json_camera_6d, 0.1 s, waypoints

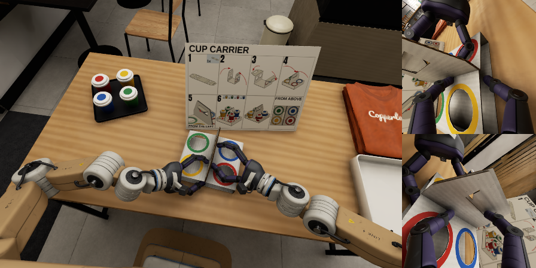R 52 70 644, -78 -42 46, 24 -88 -40, 57, tips 0 -36 145, 0 37 147. L 7 125 666, 78 -1 62, -14 97 18, 56, tips 0 36 145, 0 -37 146. Base. Camera 678, 3 -49 -87
{"right": {"position": [0.052, 0.070, 0.644], "rotation": [-0.578, 0.200, -0.791, 0.242, -0.884, -0.400], "gripper": 0.057, "thumb": [0.000, -0.036, 0.145], "index": [0.000, 0.037, 0.147]}, "left": {"position": [0.007, 0.125, 0.666], "rotation": [0.609, 0.228, -0.760, -0.138, 0.974, 0.182], "gripper": 0.056, "thumb": [0.000, 0.036, 0.145], "index": [0.000, -0.037, 0.146]}, "base": [0.000, 0.000, 0.000]}

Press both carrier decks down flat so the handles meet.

{"right": {"position": [0.050, 0.071, 0.647], "rotation": [-0.576, 0.195, -0.794, 0.240, -0.888, -0.392], "gripper": 0.059, "thumb": [0.000, -0.039, 0.146], "index": [0.000, 0.037, 0.147]}, "left": {"position": [0.008, 0.127, 0.671], "rotation": [0.629, 0.212, -0.748, -0.157, 0.977, 0.145], "gripper": 0.075, "thumb": [0.000, 0.051, 0.146], "index": [0.000, -0.040, 0.147]}, "base": [0.001, -0.001, 0.001]}
